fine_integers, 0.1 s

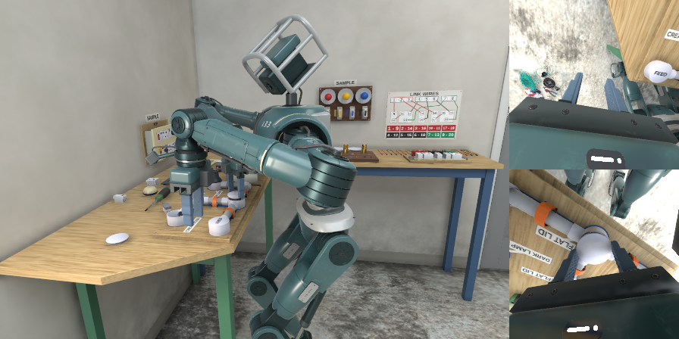R 232 -2 918, 0 0 -100, -50 87 0, 60. L 325 384 1002, 5 -1 -100, -31 -95 0, 42. Base. Camera 220 1024 1277, -5 -96 -26, -100 7 -4
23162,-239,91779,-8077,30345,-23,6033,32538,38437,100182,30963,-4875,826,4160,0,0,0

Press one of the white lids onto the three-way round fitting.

23163,-239,91079,-8079,30351,-25,5035,32552,38434,100172,30963,-4875,824,4160,-14,-1,-1
